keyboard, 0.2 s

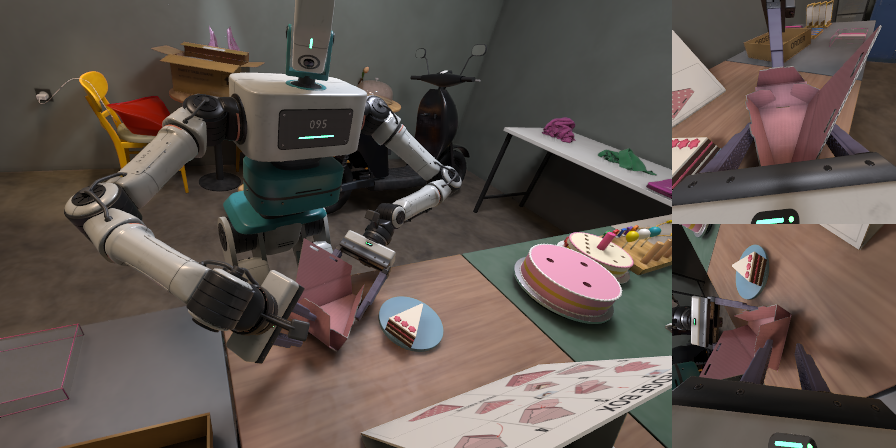R 7 513 398, 41 78 48, -40 62 -67, 42. L 80 549 508, -47 50 -73, -84 0 54, 107. Base. Camera 581, 8 55 83, 99 -14 0

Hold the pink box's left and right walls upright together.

R> d4 f1 w6 k1 j1 L> w1 x33
